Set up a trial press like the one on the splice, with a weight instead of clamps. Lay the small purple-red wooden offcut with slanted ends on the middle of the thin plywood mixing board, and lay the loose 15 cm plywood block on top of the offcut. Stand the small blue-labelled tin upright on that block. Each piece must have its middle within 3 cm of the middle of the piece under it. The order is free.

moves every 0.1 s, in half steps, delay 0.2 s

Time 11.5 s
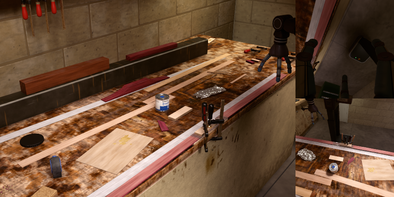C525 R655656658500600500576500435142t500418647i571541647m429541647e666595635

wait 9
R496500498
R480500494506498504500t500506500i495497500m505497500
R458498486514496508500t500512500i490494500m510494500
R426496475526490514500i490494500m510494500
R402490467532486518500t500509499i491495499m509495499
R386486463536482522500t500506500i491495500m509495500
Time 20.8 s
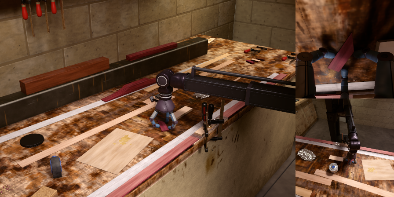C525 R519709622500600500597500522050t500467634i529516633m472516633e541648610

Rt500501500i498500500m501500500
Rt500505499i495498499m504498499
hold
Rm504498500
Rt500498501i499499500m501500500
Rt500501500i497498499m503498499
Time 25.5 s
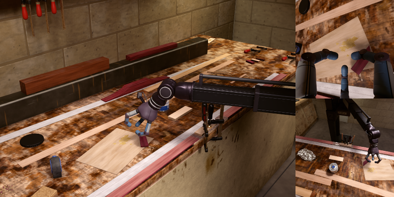C525 R484690585443581515582555516035t500474633i523513633m478512632e543640569

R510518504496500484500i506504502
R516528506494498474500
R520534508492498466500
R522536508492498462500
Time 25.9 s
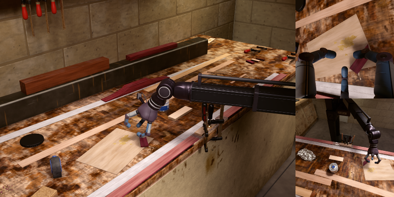C525 R485692585447584514585551515048t500468634i528516634m472516634e542640570

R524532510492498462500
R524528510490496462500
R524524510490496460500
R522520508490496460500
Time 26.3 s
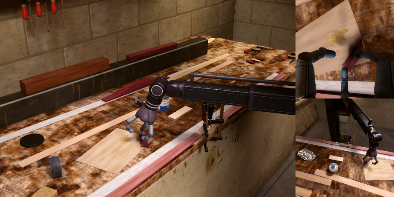C525 R489698587466594509594532514050t500467635i529517635m471516634e535640573

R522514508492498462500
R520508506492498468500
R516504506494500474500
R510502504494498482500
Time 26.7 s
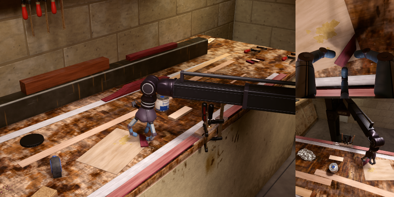C525 R495702588491600503598509515050t500467635i529517635m471516634e524640579

R506500502496500488500
hold
hold
hold
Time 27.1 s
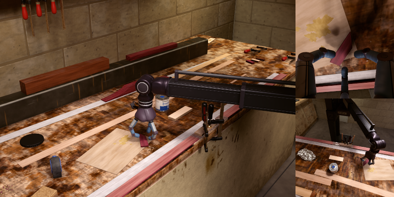C525 R496702589499600500599501515050t500467635i529517635m471516634e521640581

hold
R500506500e498506498
R500520500e498520498
R500534500e498534498
R500540500e498540498
R500530500e498530500
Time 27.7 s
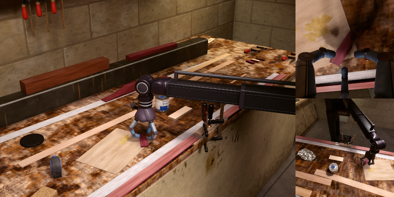C525 R496704589500600500599500515050t500467635i529517635m471516634e520643581

hold
Rt500500499
hold
hold
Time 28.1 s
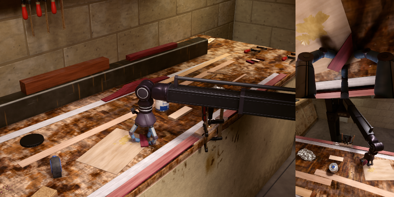C525 R496708589499600500599501515050t500467634i528516634m471516634e520647581

Rt500499501
Rt500503499i497498499m503499498
Rt500505499i496498499m504498498
hold
Ri496498500m504498500
Rt500498501i499499499m502498499
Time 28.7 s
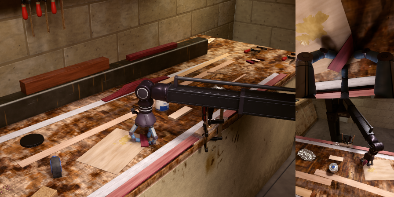C525 R496708589500600500599500515044t500470633i526515632m474516633e520647581

Rt500501500i496497498m504497498
Rt500503498i494496496m506496496
hold
Rt500507497i493495498m507495497
Ri495495499
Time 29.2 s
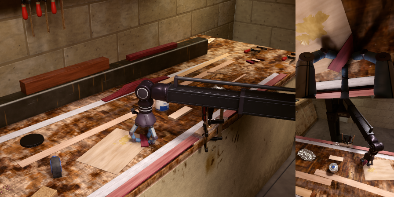C525 R496708589500600500599500515039t500470633i522514631m477514631e520647581

Rm504495499
Rt500507497
Ri498495498m501495499
hold
R500498500
R500488500e498488498
R500474500e498474498
R500460500e498460498
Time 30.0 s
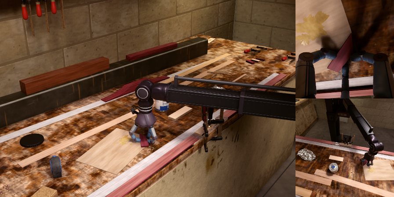C525 R496708589500600500599500515034t500470633i518513631m481513631e520647581

R500458500e498460498
R500472500i499494498m501494499e498472498
hold
hold
